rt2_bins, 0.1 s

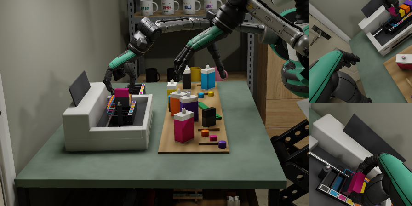R 689 76 146, -1 -1 -100, 100 4 -1, 41, tips 15 18 124, 24 74 125, 6 74 125, -10 43 56, -22 42 51. L 427 300 247, 0 0 -100, -100 0 0, 96, tips 15 12 123, 21 -106 124, 4 -106 125, -13 -107 122, -28 -104 102. Base. Camera 433 1466 528, 10 -95 -29, -99 -9 -4

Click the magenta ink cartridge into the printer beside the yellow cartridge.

0 128 128 128 128 128 128 185 128 128 128 128 128 128 128 128 128 128 128 128 128 128 128 128 128 128 128 128 128 0 128 128 128 128 128 128 128 128 128 128 128 128 128 128 128 128 128 128
